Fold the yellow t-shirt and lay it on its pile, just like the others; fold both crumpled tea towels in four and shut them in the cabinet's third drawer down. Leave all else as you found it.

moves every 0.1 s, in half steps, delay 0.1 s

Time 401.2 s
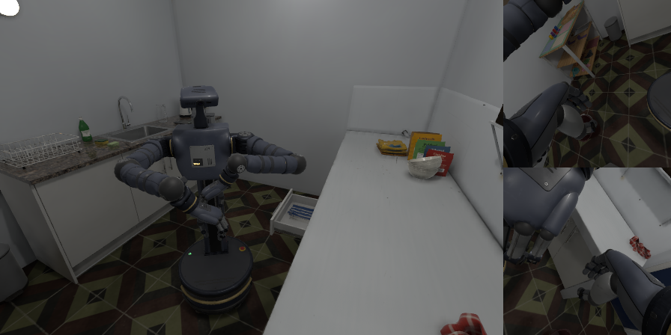C524 R470629401500600500598500519028t515525624i521568625m504568626r488569621l473571609e386589441 L464630438500600500598500520029t515475624i521432625m504432625r487431622l472430609e552600483

B565506584
B566506584
B565506582
B565505580
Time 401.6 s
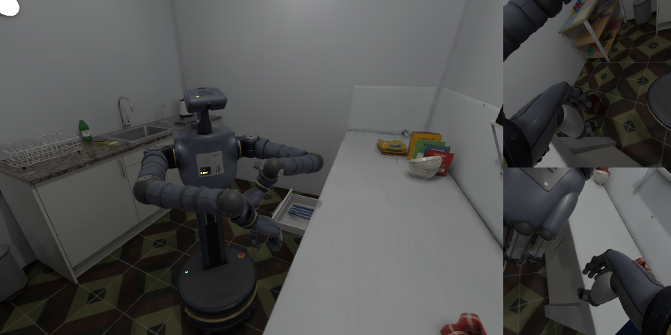C524 R520629387500600500589500547028t515525624i521568625m504568626r488569621l473571609e432589398 L503630421500600500588500547029t515475624i521432625m504432625r487431622l472430609e577600490

B563505579
B561505578
L499498502 B559505576
B557505572
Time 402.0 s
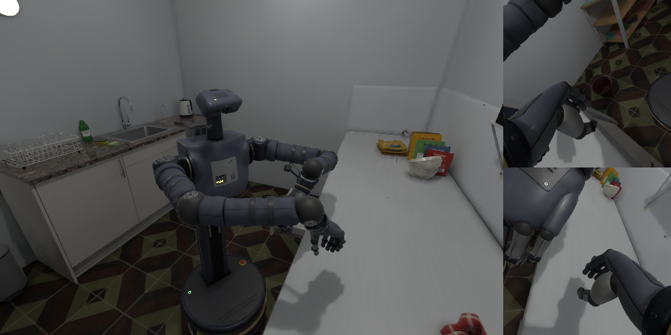C524 R563630386500600500575500567028t515525624i521568625m504568626r488569621l473571609e475589376 L539630415500600500574500567029t515475624i521432625m504432625r487431622l472430609e594600499

B554504568
B551504563
B547504558
B543503554
